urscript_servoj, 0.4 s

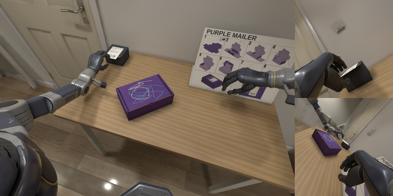R joints 51 63 -59 60 109 -82 -74, 570 -232 927, 12 39 -91, 27 87 41, 13, tips 15 33 124, 21 61 125, 4 60 126, -13 62 122, -27 63 109. L joints 53 64 -107 46 68 36 12, 724 384 862, 84 -10 -53, -53 6 -85, 30, tips 15 -24 124, 21 -70 125, 4 -69 125, -13 -70 122, -27 -71 110. Torso joints 530. Base. Head 12 52. Camera 108 16 1384, 60 13 -79, 21 -98 0
servoj([0.8852, 1.1024, -1.0293, 1.0555, 1.9098, -1.4248, -1.2838]) # right
rq_move(221) # right
set_thumb([0.015, 0.033, 0.124]) # right
set_index([0.021, 0.061, 0.125]) # right
set_middle([0.004, 0.060, 0.126]) # right
set_ring([-0.013, 0.062, 0.122]) # right
set_little([-0.027, 0.063, 0.109]) # right
servoj([0.9333, 1.1155, -1.8722, 0.8019, 1.1872, 0.6246, 0.2030]) # left
rq_move(175) # left
set_thumb([0.015, -0.024, 0.124]) # left
set_index([0.021, -0.070, 0.125]) # left
set_middle([0.004, -0.069, 0.125]) # left
set_ring([-0.013, -0.070, 0.122]) # left
set_little([-0.027, -0.071, 0.110]) # left
set_torso([0.530])
set_base([0.000, 0.000, 0.0000])
set_head([0.2099, 0.9060])

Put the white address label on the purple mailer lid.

servoj([0.8827, 1.1032, -1.0290, 1.0505, 1.9104, -1.4253, -1.2858]) # right
rq_move(220) # right
set_ring([-0.013, 0.062, 0.121]) # right
set_little([-0.028, 0.063, 0.109]) # right
servoj([0.8565, 1.1248, -1.8849, 0.6876, 1.1634, 0.6540, 0.2927]) # left
rq_move(195) # left
set_thumb([0.015, -0.028, 0.124]) # left
set_index([0.021, -0.066, 0.125]) # left
set_middle([0.004, -0.065, 0.125]) # left
set_ring([-0.013, -0.066, 0.122]) # left
set_little([-0.027, -0.068, 0.110]) # left
